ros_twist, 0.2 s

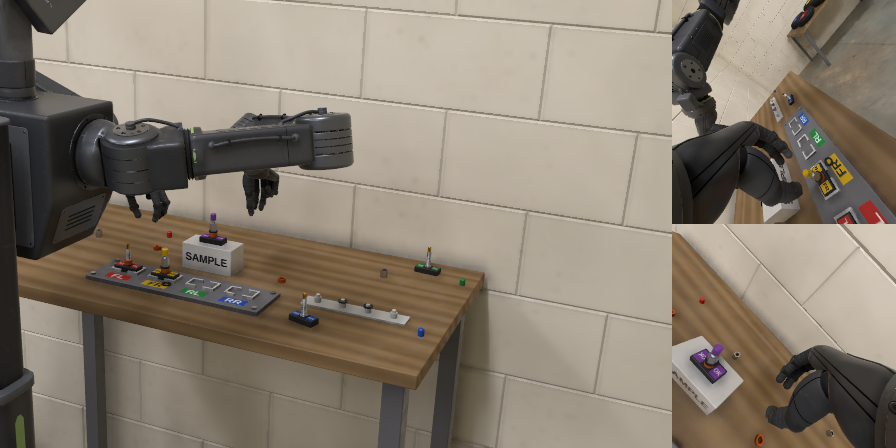R 524 -201 1016, 0 0 -100, 99 12 0, 29, tips 12 19 104, 20 60 105, 6 60 105, -8 33 56, -18 33 50. L 378 -30 1014, 16 -2 -99, -8 100 -3, 29, tips 12 -19 105, 20 -60 106, 5 -61 105, -8 -34 55, -18 -33 50. Base. Camera -1048 -973 1567, 89 33 -31, 37 -93 5

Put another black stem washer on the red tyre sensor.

right_twist: {linear: {x: 0.114, y: -0.213, z: -0.002}, angular: {x: 0.04, y: 0.03, z: -0.55}}
right_gripper: {position: 0.028}
right_thumb: {thumb_x: 0.000, thumb_y: 0.000, thumb_z: 0.000}
right_index: {index_x: 0.000, index_y: 0.000, index_z: 0.000}
right_middle: {middle_x: 0.000, middle_y: 0.000, middle_z: 0.000}
right_ring: {ring_x: 0.000, ring_y: 0.000, ring_z: 0.000}
right_little: {little_x: 0.000, little_y: 0.000, little_z: 0.000}
left_twist: {linear: {x: -0.008, y: -0.123, z: -0.001}, angular: {x: 0.08, y: -0.06, z: -0.16}}
left_gripper: {position: 0.030}
left_thumb: {thumb_x: 0.000, thumb_y: 0.000, thumb_z: 0.000}
left_index: {index_x: 0.000, index_y: 0.000, index_z: 0.000}
left_middle: {middle_x: 0.000, middle_y: 0.000, middle_z: 0.000}
left_ring: {ring_x: 0.000, ring_y: 0.000, ring_z: 0.000}
left_little: {little_x: 0.000, little_y: 0.000, little_z: 0.000}
cmd_vel: {linear: {x: 0.000, y: 0.000}, angular: {z: 0.00}}
